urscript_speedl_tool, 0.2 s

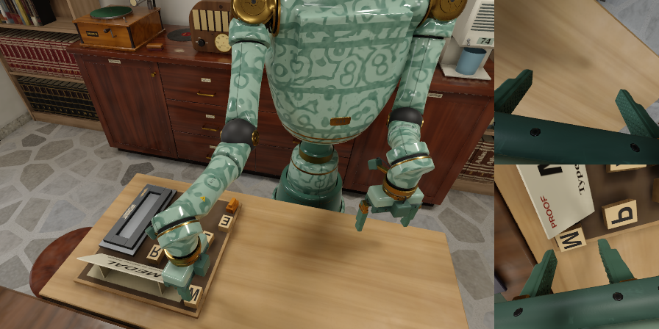R -134 646 340, 0 100 1, 32 -1 95, 55. L 331 624 481, 0 100 0, 99 0 11, 110. Camera 725, -1 66 75, 100 2 0

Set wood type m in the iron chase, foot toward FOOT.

speedl(in_tool([0.018, -0.025, 0.015, 0.00, 0.00, -0.29]), a=5) # right
rq_move(127) # right
speedl(in_tool([0.000, 0.000, 0.000, 0.00, 0.00, 0.00]), a=5) # left
rq_move(0) # left
